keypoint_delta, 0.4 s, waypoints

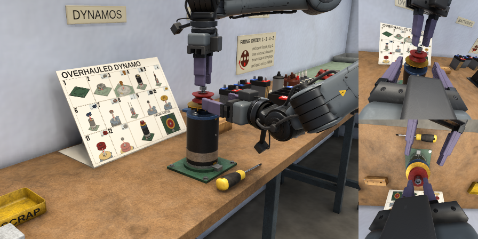R 62 173 901, 0 100 0, -45 0 -89, 27. L 102 219 847, -59 0 81, 81 0 59, 80. Base. Camera 427, 0 30 95, 100 1 0

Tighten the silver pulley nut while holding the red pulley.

R501503500511500491489500507 L464499548503500500502500502 B500500500
